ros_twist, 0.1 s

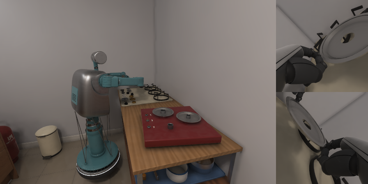R 695 -38 76, 38 -8 -92, 89 30 34, 0, tips 32 78 95, 28 108 122, 5 40 64. L 722 191 83, 16 -10 -98, -97 17 -18, 0, tips 33 -78 95, 27 -110 122, 5 -40 64. Base. Camera -402 -1226 529, 62 73 -29, 75 -66 -5

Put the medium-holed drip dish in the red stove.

right_twist: {linear: {x: -0.056, y: -0.216, z: 0.050}, angular: {x: 0.01, y: -0.07, z: -0.06}}
right_gripper: {position: 0.000}
right_thumb: {thumb_x: 0.000, thumb_y: 0.000, thumb_z: 0.000}
right_index: {index_x: 0.000, index_y: 0.000, index_z: 0.000}
right_middle: {middle_x: 0.000, middle_y: 0.000, middle_z: 0.000}
left_twist: {linear: {x: -0.054, y: -0.213, z: 0.048}, angular: {x: 0.00, y: 0.00, z: 0.00}}
left_gripper: {position: 0.000}
left_thumb: {thumb_x: 0.000, thumb_y: 0.000, thumb_z: 0.000}
left_index: {index_x: 0.000, index_y: 0.000, index_z: 0.000}
left_middle: {middle_x: 0.000, middle_y: 0.000, middle_z: 0.000}
cmd_vel: {linear: {x: 0.000, y: 0.000}, angular: {z: 0.00}}
